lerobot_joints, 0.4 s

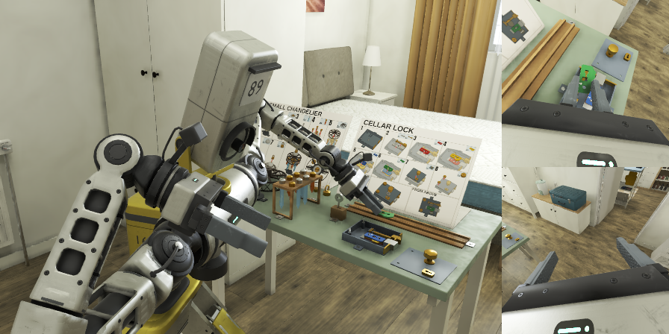R joints 48 88 39 139 -70 100 33, 252 -295 371, 90 13 -42, 24 -95 22, 110. L joints 38 122 -58 127 -84 14 8, 385 438 96, 75 -10 -65, -13 -99 0, 23. Torso joints 233. Base. Camera 409 -784 652, -31 89 -34, 95 33 0
{"right_j1.pos": 48.1, "right_j2.pos": 87.7, "right_j3.pos": 38.8, "right_j4.pos": 138.7, "right_j5.pos": -69.7, "right_j6.pos": 100.0, "right_j7.pos": 33.4, "right_grip.pos": 100, "left_j1.pos": 37.8, "left_j2.pos": 122.2, "left_j3.pos": -58.0, "left_j4.pos": 127.1, "left_j5.pos": -84.2, "left_j6.pos": 14.3, "left_j7.pos": 7.8, "left_grip.pos": 21, "t1.pos": 233.0, "forward.pos": 0.0, "left.pos": 0.0, "turn_left.pos": 0.0}

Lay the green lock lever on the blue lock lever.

{"right_j1.pos": 48.1, "right_j2.pos": 87.7, "right_j3.pos": 38.8, "right_j4.pos": 138.8, "right_j5.pos": -69.7, "right_j6.pos": 100.0, "right_j7.pos": 33.4, "right_grip.pos": 100, "left_j1.pos": 56.6, "left_j2.pos": 115.9, "left_j3.pos": -77.1, "left_j4.pos": 124.8, "left_j5.pos": -62.3, "left_j6.pos": 20.7, "left_j7.pos": -31.9, "left_grip.pos": 14, "t1.pos": 233.0, "forward.pos": 0.0, "left.pos": 0.0, "turn_left.pos": 0.0}
